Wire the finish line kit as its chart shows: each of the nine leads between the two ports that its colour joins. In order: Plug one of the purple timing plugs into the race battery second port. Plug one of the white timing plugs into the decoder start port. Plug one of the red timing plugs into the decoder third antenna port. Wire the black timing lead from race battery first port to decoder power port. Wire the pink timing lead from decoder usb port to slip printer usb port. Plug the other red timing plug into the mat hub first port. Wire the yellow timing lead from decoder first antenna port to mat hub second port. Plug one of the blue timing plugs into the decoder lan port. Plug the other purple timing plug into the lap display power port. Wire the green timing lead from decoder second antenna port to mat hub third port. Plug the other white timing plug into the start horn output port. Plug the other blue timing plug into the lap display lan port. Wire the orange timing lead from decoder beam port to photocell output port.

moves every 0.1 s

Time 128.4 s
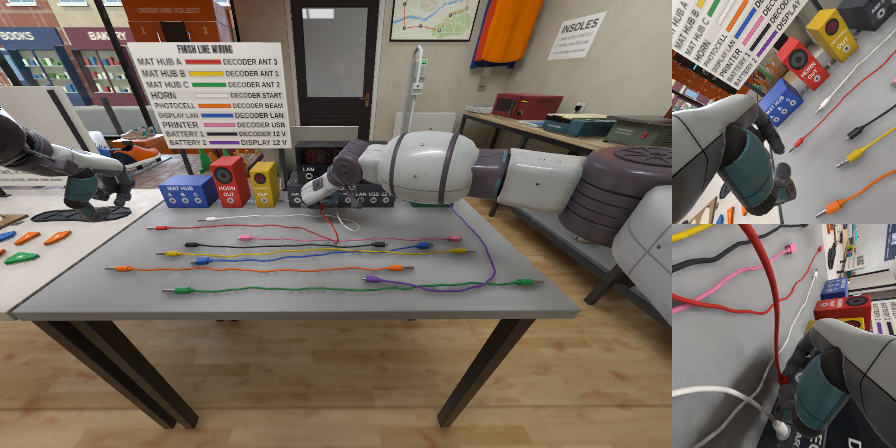C533 R489589420511574567401512503000t523544633i527572636m509556578e599533319 L376561360474596510499510401006t524460633i526423635m509446593e329532233 E500533

R500499506
R500500507
R500500508
R500500507501500499500
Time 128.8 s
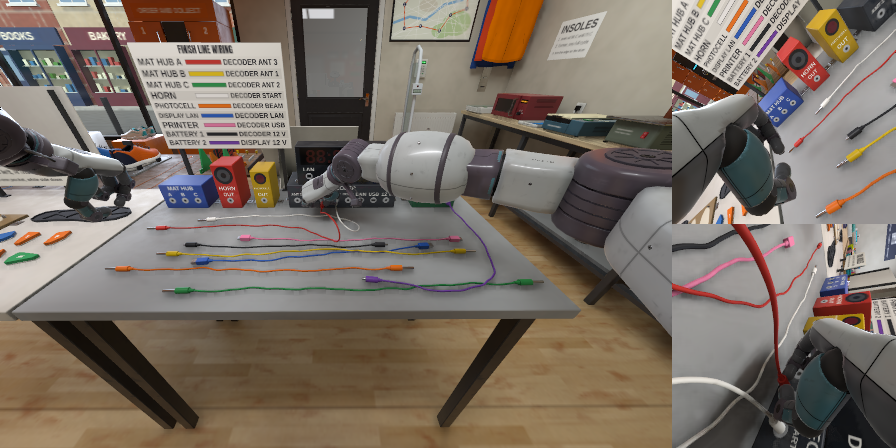C533 R489589423511574566401512503000t523544633i527572636m509556578e597534320 L376561360474596510499510401006t524460633i526423635m509446593e329532233 E500533

hold
R501500502t501508497i502492496
Rt501510496i502491495
Rt501511495i502489494
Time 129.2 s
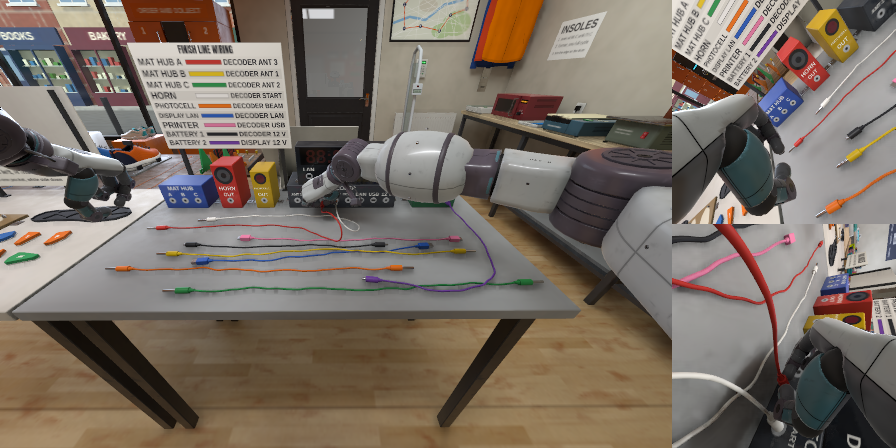C533 R489589424511573567401513503000t524544633i527572636m509556578e597534320 L376561360474596510499510401006t524460633i526423635m509446593e329532233 E500533

Rt501513494i502488493
Rt501514493i502487492
Rt501509496i502491496
Rt500502499i500498499
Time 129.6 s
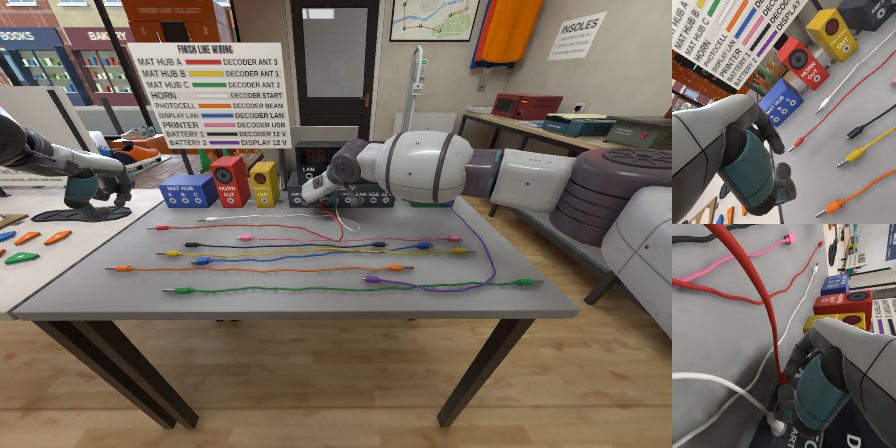C533 R489589424511573567401513503000t524544633i527572636m509556578e597534320 L376561360474596510499510401006t524460633i526423635m509446593e329532233 E500533

R500501501t500499500i500501500
R500502500
R501503500t500498500i500501500
R501504500i500501500
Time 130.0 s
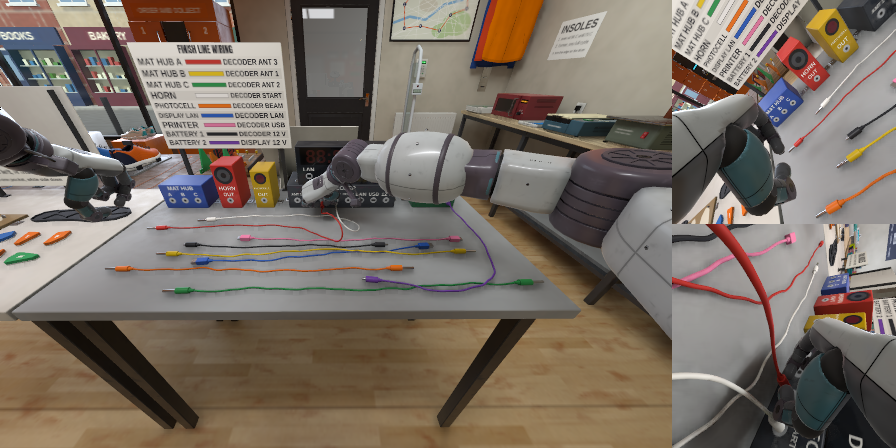C533 R489589423512573567401513503002t524543633i527573636m509556578e597534320 L376561360474596510499510401006t524460633i526423635m509446593e329532233 E500533

R501504500t500497500i500503500
Rt500497500i500503500
hold
Rt501502500i500498499m500498512
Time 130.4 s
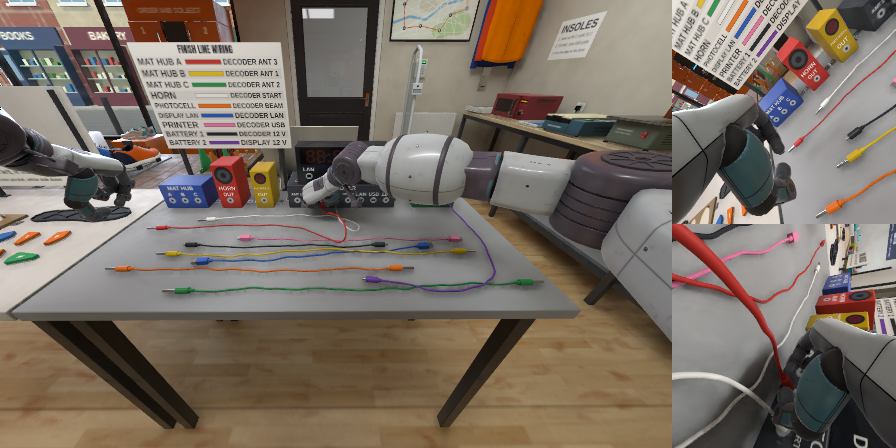C533 R489590424512573567401513503006t523540633i527576636m509556578e597535320 L376561360474596510499510401006t524460633i526423635m509446593e329532233 E500533

Rt501506500i500494499m500498515
Ri500495500
Rt500499500i500501500
Rt501504497i501496497m500501499
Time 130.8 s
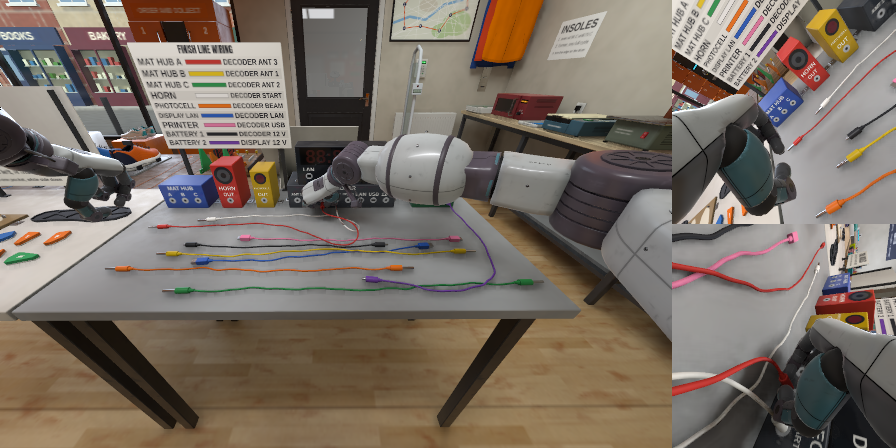C533 R489590423512573567401513503001t524542634i527574636m509554593e597535320 L376561360474596510499510401006t524460633i526423635m509446593e329532233 E500533

Rt501511494i502489494m500500496
Rt502517491i503484491
Ri503485492m500500496
Rt503514494i503487493m500500496
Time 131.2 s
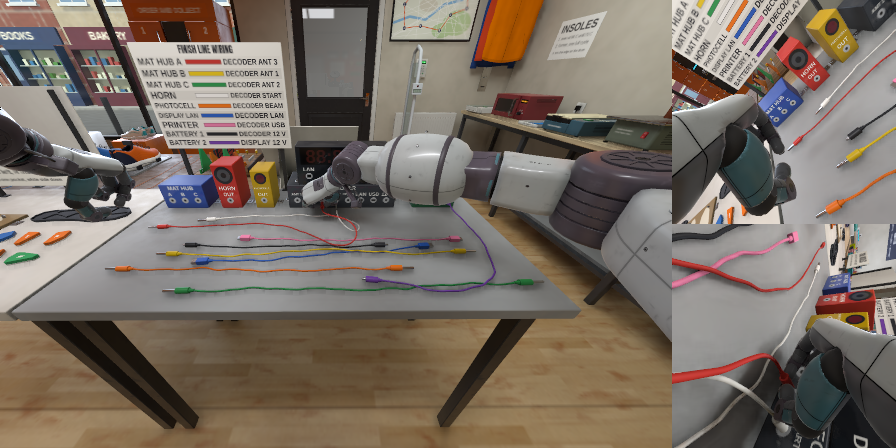C533 R489590423512573567401513503000t524544632i527573635m509554589e597535320 L376561360474596510499510401006t524460633i526423635m509446593e329532233 E500533

Rt502509497i502490496m500500496
R500500501t502506498i501493497m500500496
R500500502m500500496
R500500503m500500496
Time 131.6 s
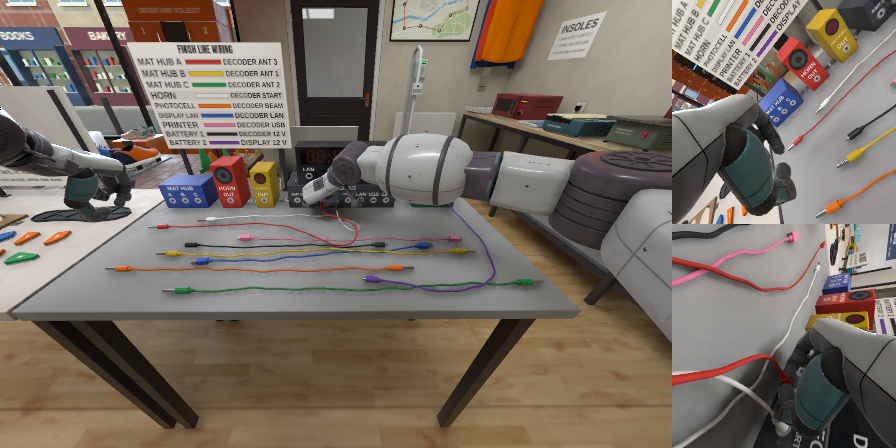C533 R489590424511573567401513503000t524544632i527572635m509554583e597535320 L376561360474596510499510401006t524460633i526423635m509446593e329532233 E500533

R500500504t501507497i501492496m500500496
R500500505t501509496i501491495m500501497
R500500505t502511495i502489494
R500500505t501510496i502490495m500501499
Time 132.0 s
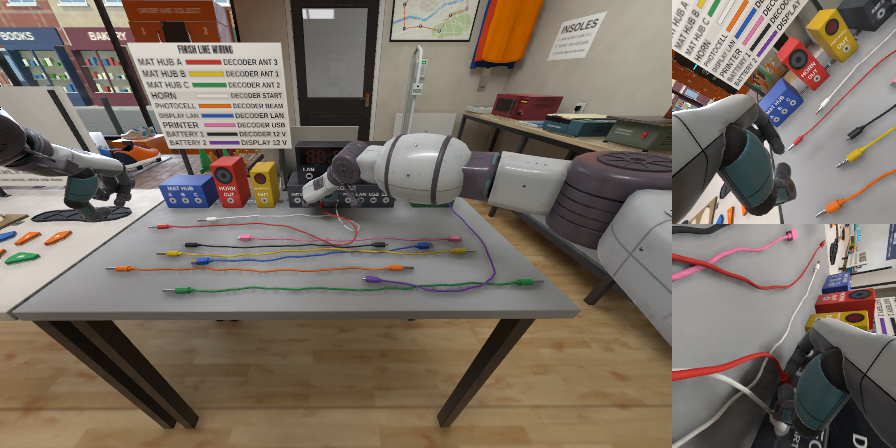C533 R489590425512573567401513503000t524544632i527572635m509555579e596535321 L376561360474596510499510401006t524460633i526423635m509446593e329532233 E500533

Rt501504498i501495498m500500501
R501501502t499500500i499500500m500499501
Rt500499500i500501500
Rt500499500i500501500
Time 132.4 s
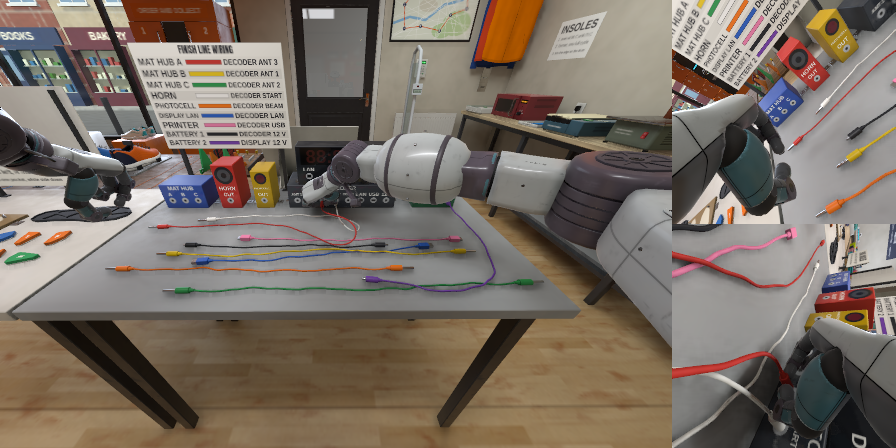C533 R489590425512573567401513503001t524543632i527574635m509555580e596535321 L376561360474596510499510401006t524460633i526423635m509446593e329532233 E500533

Rt500498500i500501500
Rt500497500i500502499
Rt500496500i500503499
Rt500496501
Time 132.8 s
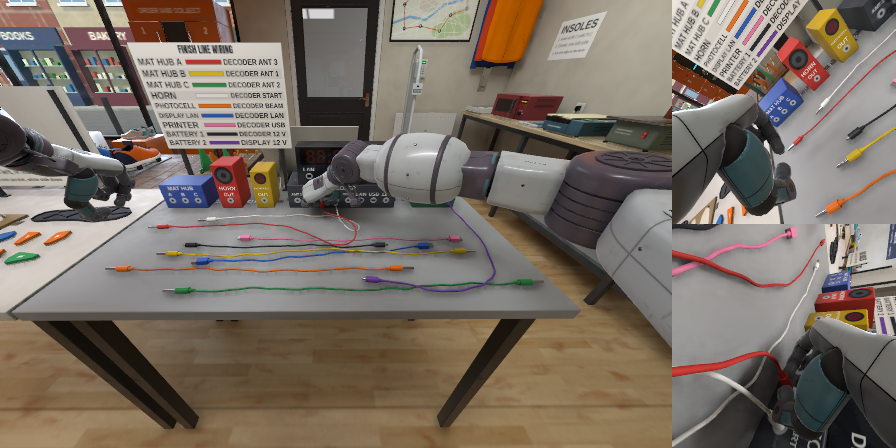C533 R489590425512573567401513503004t524541632i527576635m509554580e596535321 L376561360474596510499510401006t524460633i526423635m509446593e330532233 E500533

Rt500496501
Ri499500501
hold
R500501500i500499500
hold
R500501499499500501500
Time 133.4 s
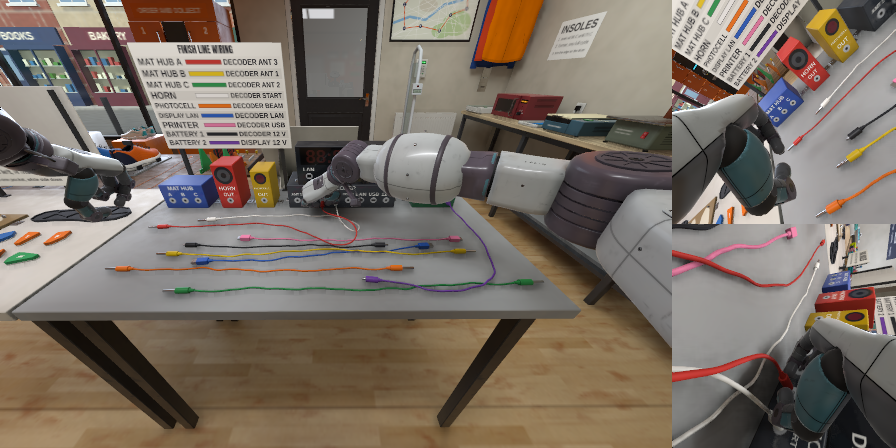C533 R489590425512573567401513503007t524538632i527576635m509554580e596535321 L376561360474596510499510401006t524460633i526423635m509446593e329532233 E500533

R500501497495501502500
R501500494490503504500
R500500493487505505500e497500501
R500500492486505505500t501500500e495499502
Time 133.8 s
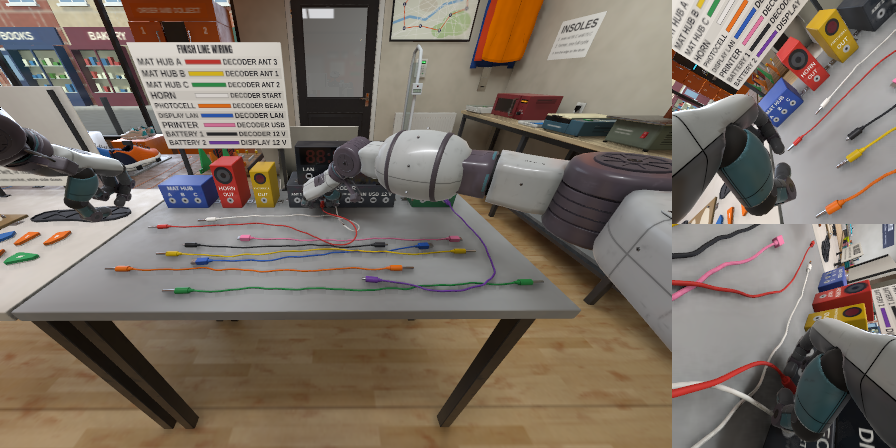C533 R489591422510583555401508507008t524537633i527576635m509554580e595535321 L376561360474596510499510401006t524460633i526423635m509446593e329532233 E500533

R499499493486505505500t501501500
R500500494486505505500i500501500m500500504
R501501497486505504500m500500507
R500501500486505504500t501501501m500500508
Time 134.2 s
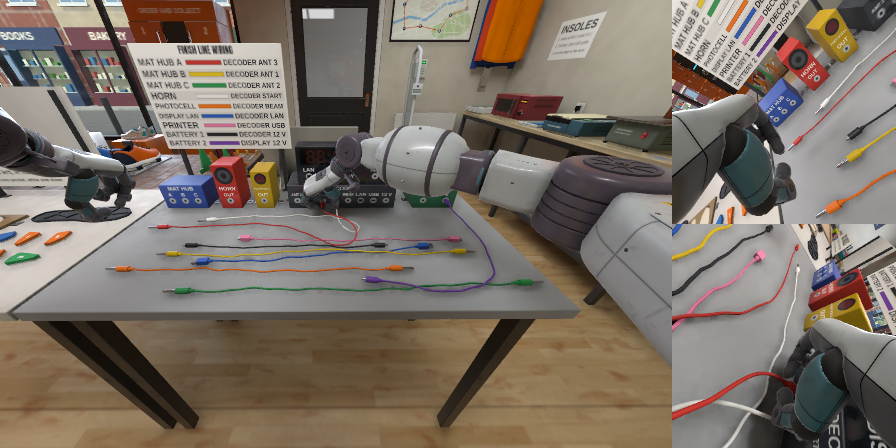C533 R489591420508593537401503512007t524539633i527577635m509554585e593537322 L376561360474596510499510401006t524460633i526423635m509446593e329532233 E500533

R500501501490503503500m500500507
Rm500500506
Ri499500500
R500500499
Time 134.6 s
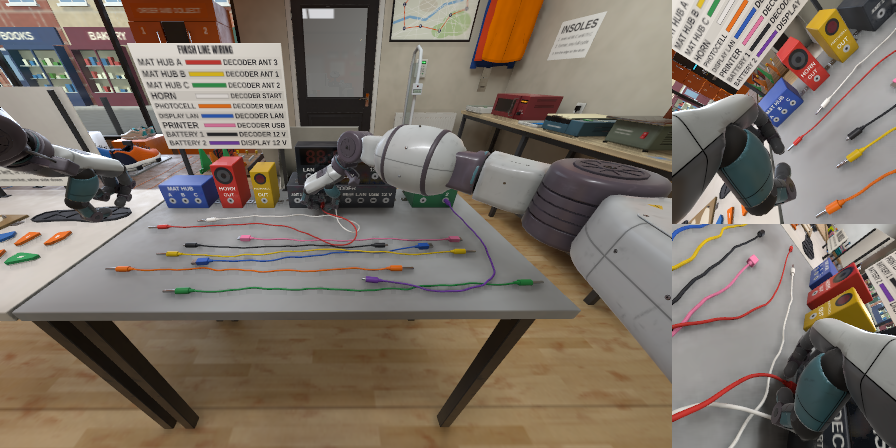C533 R489591419507595530401502514006t524539634i526577635m509554592e590538323 L376561360474596510499510401006t524460633i526423635m509446593e329532233 E500533

hold
Rt500501500
R500501500500501501500t500505500i501496501
hold
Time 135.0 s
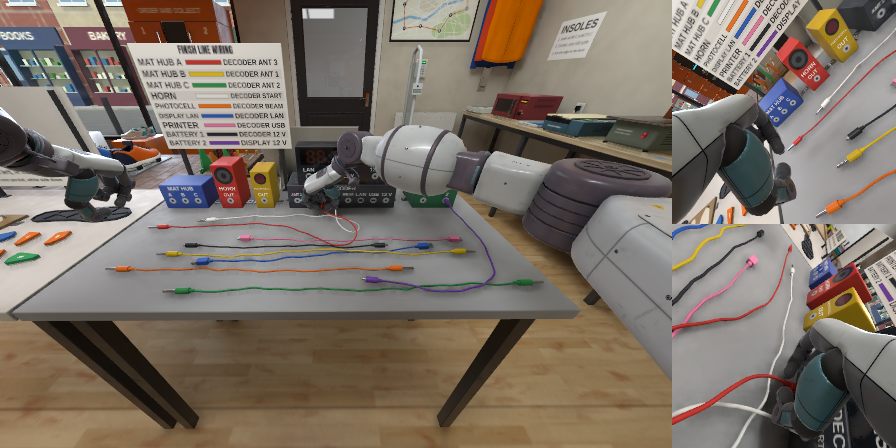C533 R489592419506595530401502515003t524541634i527575636m509554592e591538323 L376561360474596510499510401006t524460633i526423635m509446593e329532233 E500533

Ri500495500
Rt500504500i500495500
Ri500495500
R500500501t500504499i501495500
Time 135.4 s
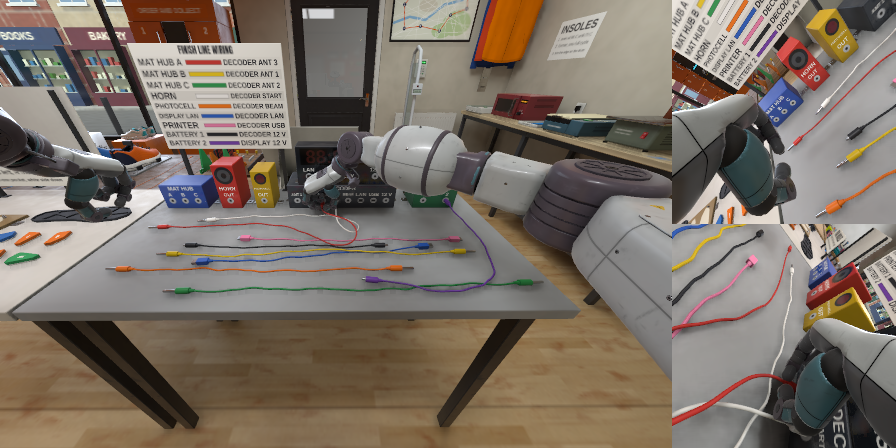C533 R489592419506595530401502515000t524544634i527570636m509554592e591538322 L376561360474596510499510401006t524460633i526423635m509446593e329532233 E500533

R500500502t500501499i500498499
R500499504t501508496i501493496m500500498
R500500505t502514493i503487493m500499496
R501500507500501500500t502518490i503483490
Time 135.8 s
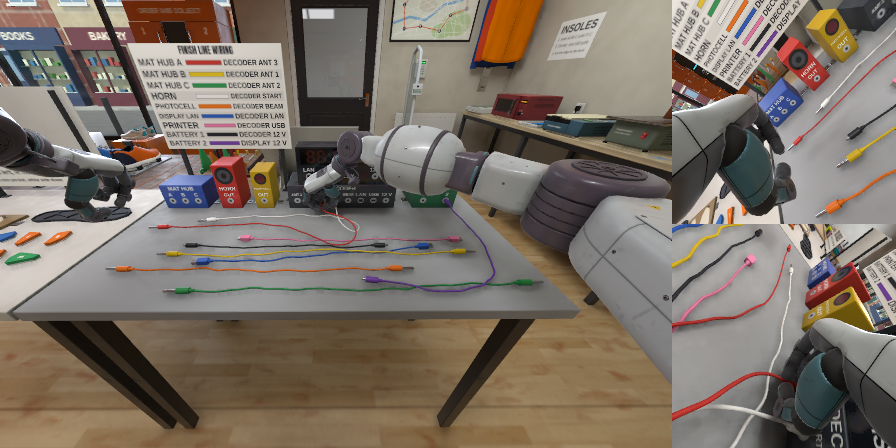C533 R489591420506595530401502515000t525546633i530567635m509554590e590539323 L376561360474596510499510401006t524460633i526423635m509446593e329532233 E500533

R501500508m500500496
R500500509m500500496
R500500510m500500496e493498502
R500500512m500500496
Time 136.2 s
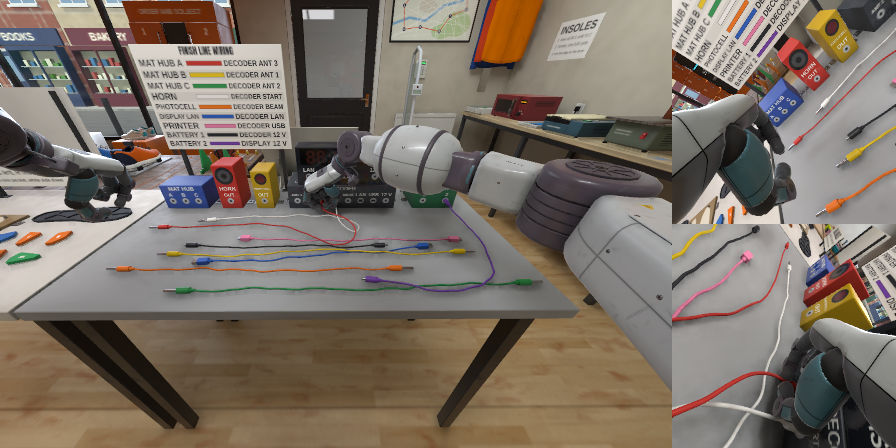C533 R489591423506595531401502515000t526546632i530567635m509553585e588539324 L376561360474596510499510401006t524460633i526423635m509446593e329532233 E500533

R500500512m500500496
R501500511
R501500509m500501497
R501500508
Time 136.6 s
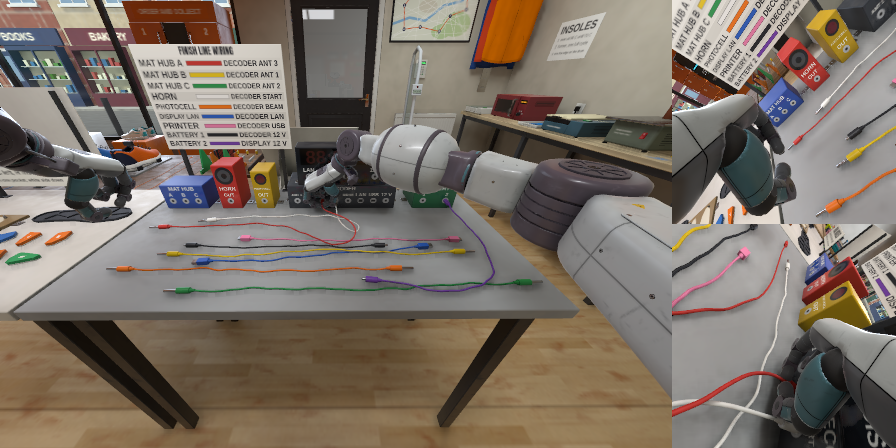C533 R489591424506595531401502515000t526546632i530567635m509554580e586539324 L376561360474596510499510401006t524460633i526423635m509446593e329532233 E500533

hold
Rm500501498
R501500505
R501500502
R501500501
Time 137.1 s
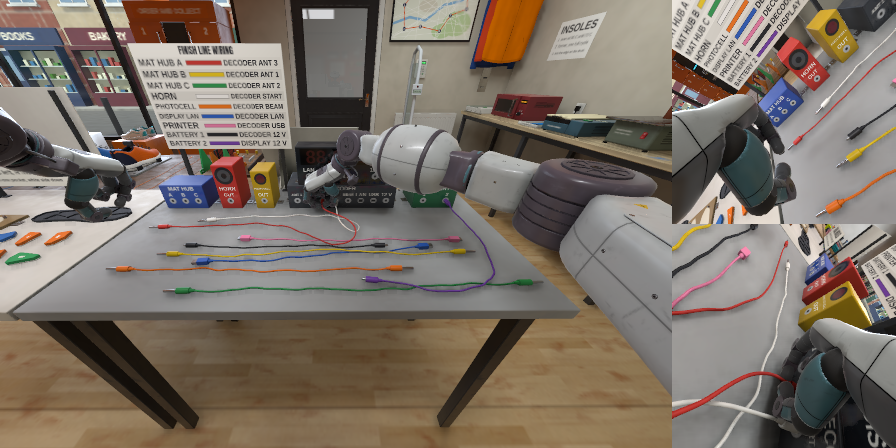C533 R489591424506595531401502515000t525547632i530567635m509555578e587539324 L376561360474596510499510401006t524460633i526423635m509446593e329532233 E500533

hold
hold
hold
Rt501513493i501488492m500500503
R500500501t500504498i499497497m500499507
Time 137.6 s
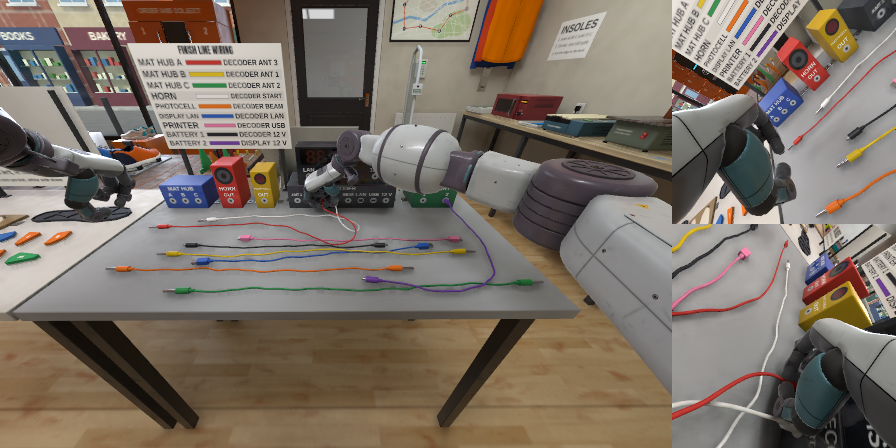C533 R489592423507595531401502515000t524546632i527567635m509555580e587539324 L376561360474596510499510401006t524460633i526423635m509446593e329532233 E500533

Rt500497500i499506500m500497510
Rt500495501i499508501m500499510
Rt500495501i499508501m499501508
Rt499495501i499505501
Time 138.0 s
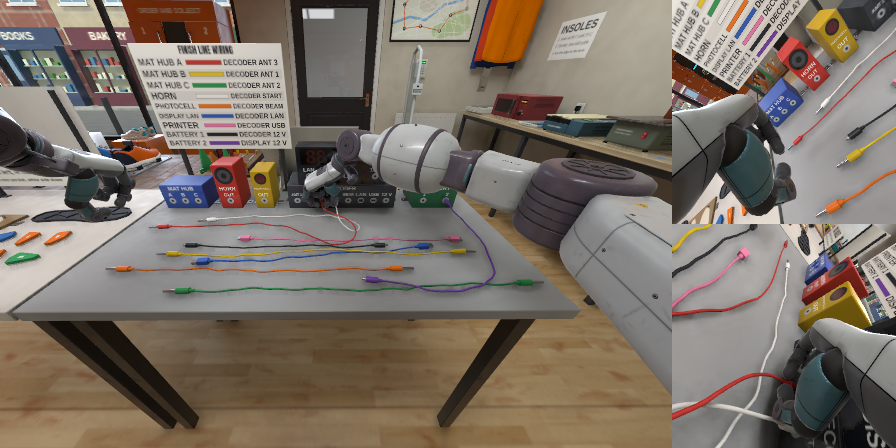C533 R489591424507595531401502515002t525543633i527576636m508554592e587539324 L376561360474596510499510401006t524460633i526423635m509446593e330532233 E500533

Ri500501500
Ri500499500
R502501500t499497501
R502500500i500499500
R501497499
